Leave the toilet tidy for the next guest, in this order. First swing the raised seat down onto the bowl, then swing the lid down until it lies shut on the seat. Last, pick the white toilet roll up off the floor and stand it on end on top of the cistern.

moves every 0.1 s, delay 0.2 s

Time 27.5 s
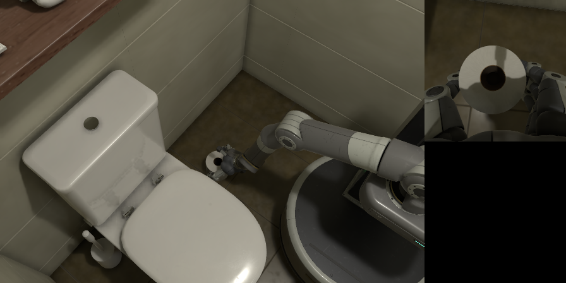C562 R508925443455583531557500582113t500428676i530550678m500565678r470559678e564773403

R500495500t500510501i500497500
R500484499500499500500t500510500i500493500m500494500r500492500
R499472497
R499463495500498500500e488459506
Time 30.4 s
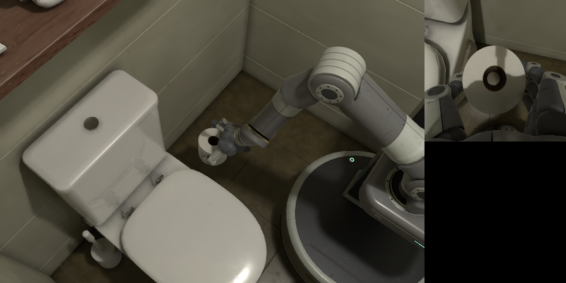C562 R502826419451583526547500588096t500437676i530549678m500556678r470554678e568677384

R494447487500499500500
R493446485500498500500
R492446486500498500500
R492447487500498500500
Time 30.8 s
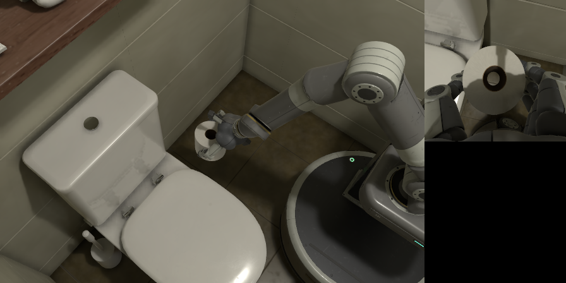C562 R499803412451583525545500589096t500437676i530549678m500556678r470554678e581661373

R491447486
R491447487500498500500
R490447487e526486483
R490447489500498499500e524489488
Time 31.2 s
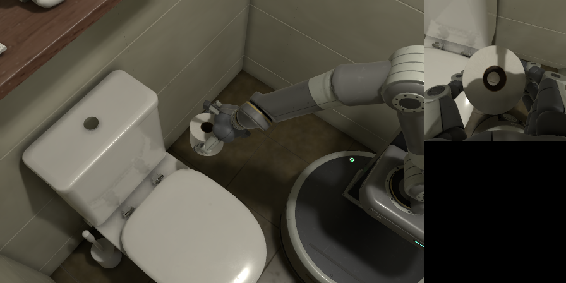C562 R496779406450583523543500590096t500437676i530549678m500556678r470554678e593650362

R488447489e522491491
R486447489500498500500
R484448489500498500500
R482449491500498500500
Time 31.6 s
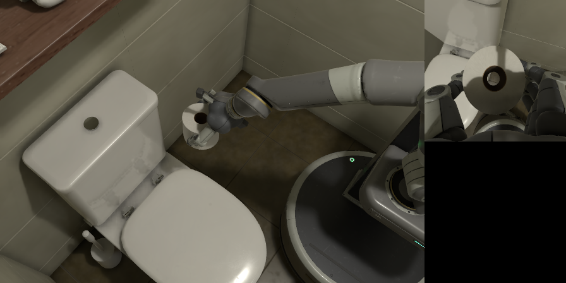C562 R492756401450584522540500592096t500437676i530549678m500556678r470554678e605645356

R479450492500498500500
R474452495500497500500
R468456498500497500500
R461464503500498500500
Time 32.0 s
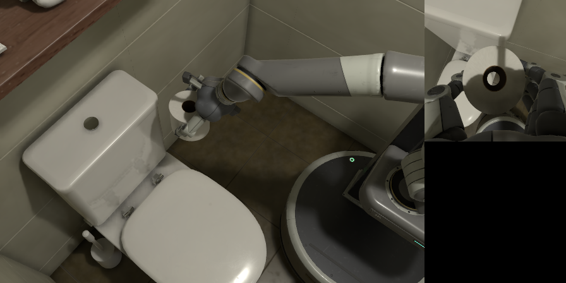C562 R484733396449584520537500593095t500437676i530549678m500556678r470554678e609644354

R455473507500498501500
R451483512500497501500
R449491516500497501500
R449499518500497501500
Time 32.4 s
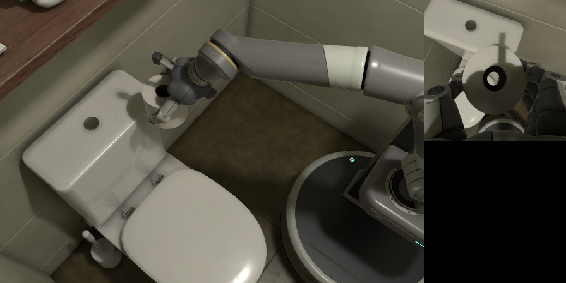C562 R467717397449584518534500594095t500437676i530549678m500556678r470554678e597648355

R451505518500497501500
R457510517501498502500
R465514514501498502500
R475514510500498502500
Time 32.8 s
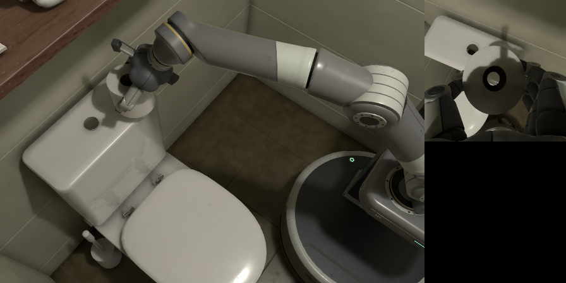C562 R445716404449584515529500596095t500437676i530549678m500556678r470554678e574664362

R483513507500498502500
R492511503
R498510500
R500507500
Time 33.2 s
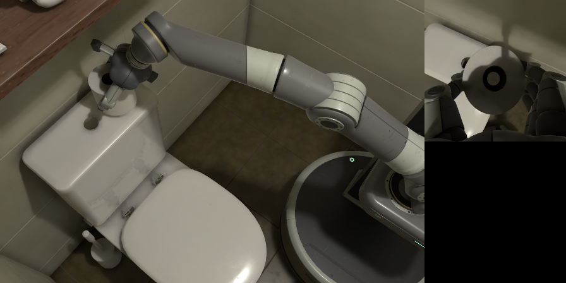C562 R433723409447584514527500596095t500437676i530549678m500556678r470554678e563677367

R500504500
hold
R500502500
R500502500
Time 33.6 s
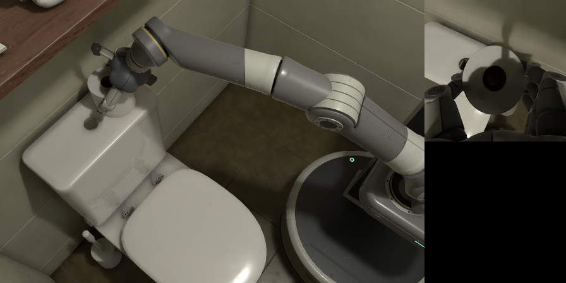C562 R433726409446583514526500596095t500437676i530549678m500556678r470554678e563676367

hold
Rt500507501i500497500m500498500r500496500
Rt500502500i500499500m500499500r500499500
Rt500499500i500501500m500501500r500501500
Rt500498500i500502500m500502500r500502500
Rt500497500i500504500m500504500r500503500
Rt500496500i500505500m500505500r500504500
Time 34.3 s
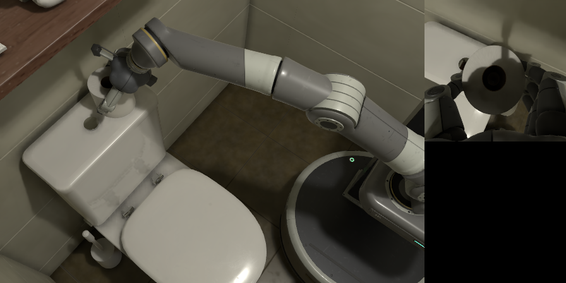C562 R433726409447583515526500596098t500436675i530550678m500557678r470555678e563676367

Rt500488500i500518500m500512500r500513500
Rt500485500i500522500m500518500r500520500
Ri500520500m500514500
Rt500494500
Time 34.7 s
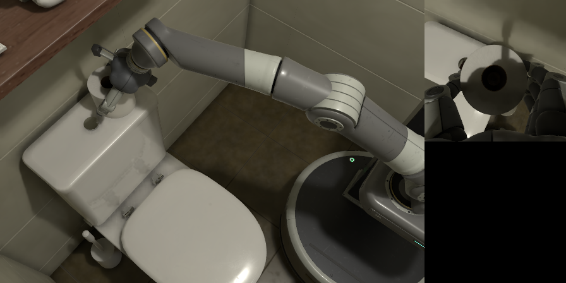C562 R433726409447583514526500596114t500428676i530561678m500566679r470564678e563676367

hold
Rt500501500
hold
hold
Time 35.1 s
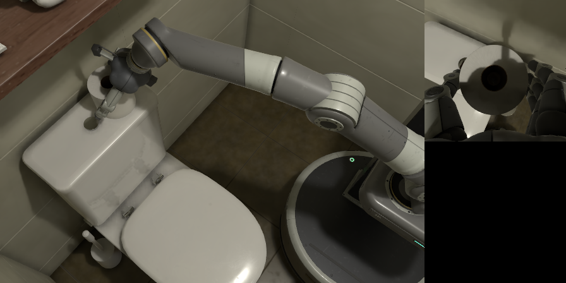C562 R433726409446583514526500596132t500421676i530576678m500576679r470576678e563676367

R501499500
R506492498
R512484496
R518477495
R523474494
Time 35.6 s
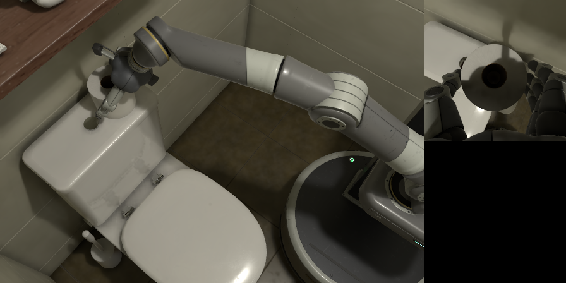C562 R434724408446583514526500596132t500421676i530576678m500576679r470577678e564675367

R528472492e527473494
R532473491500500499500e531472494
R533477491
R531482491
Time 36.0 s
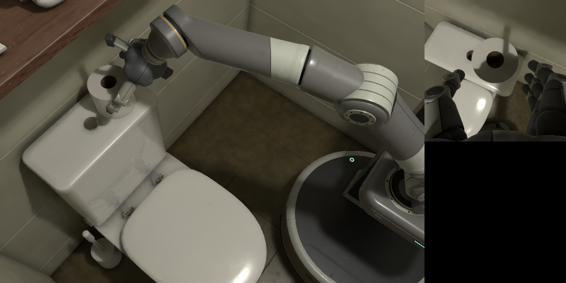C562 R445713405446583514526500596132t500421676i530576678m500576679r470577678e574664364

R527486492
R521490495
R512495497
hold
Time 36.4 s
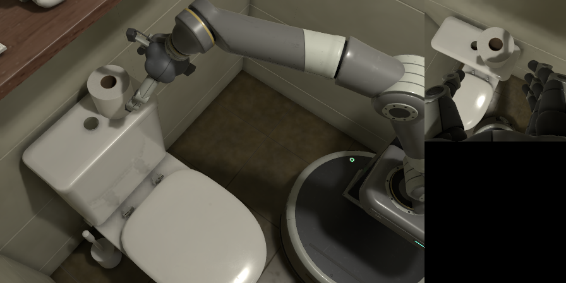C562 R458705402446583515526500596132t500421676i530576678m500576679r470577678e587654360

hold
hold
hold
hold
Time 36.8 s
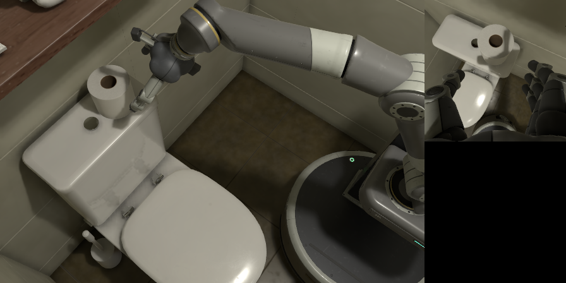C562 R460704401447583514526500596132t500421676i530576678m500576679r470577678e590652359

hold
hold
hold
hold
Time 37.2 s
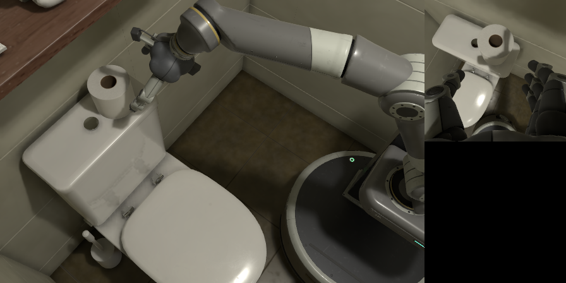C562 R460704401447583514526500596132t500421676i530576678m500576679r470577678e590652359

hold
hold
hold
hold
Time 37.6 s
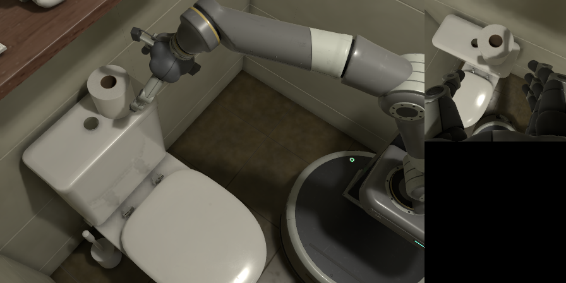C562 R460704401447583514526500596132t500421676i530576678m500576679r470577678e590652359

done
